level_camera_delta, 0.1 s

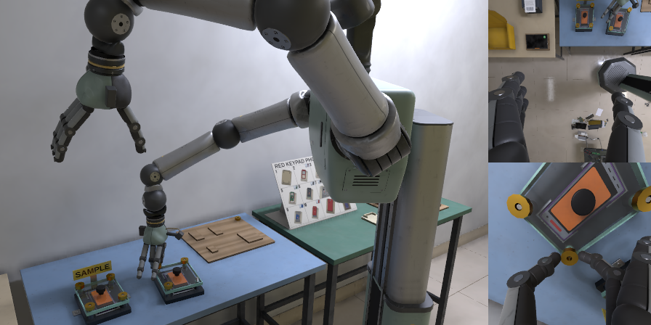R -282 742 1253, 0 100 1, -16 1 -99, 25, tips 0 -22 145, 23 99 132, 0 20 146, -23 103 129. L -264 202 751, -20 97 17, 86 9 50, 126, tips 0 76 145, 23 -74 147, 0 -74 147, -23 -74 147. Base. Camera 1588, 0 29 96, 100 -1 0

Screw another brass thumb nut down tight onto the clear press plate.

R500500500500502500483t500507498i500495504m500493498r500494505 L500500500500500500500 B500500500
